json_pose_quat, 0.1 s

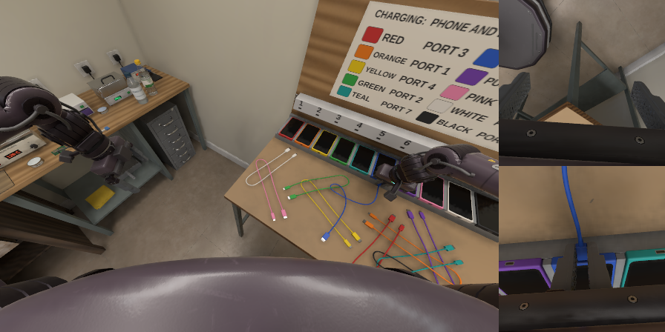R 450 -529 50, 30 -22 -93, 58 81 -1, 11. L 414 359 178, 3 -25 -97, 99 12 0, 110. Base. Head 0 55. Camera 124 1 637, 57 0 -82, 0 -100 0
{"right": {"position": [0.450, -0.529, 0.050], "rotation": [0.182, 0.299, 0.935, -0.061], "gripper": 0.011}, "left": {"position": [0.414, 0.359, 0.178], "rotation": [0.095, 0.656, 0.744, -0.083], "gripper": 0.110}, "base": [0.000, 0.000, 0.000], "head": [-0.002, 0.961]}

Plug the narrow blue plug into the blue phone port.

{"right": {"position": [0.452, -0.530, 0.050], "rotation": [0.189, 0.298, 0.934, -0.063], "gripper": 0.023}, "left": {"position": [0.415, 0.359, 0.178]}}
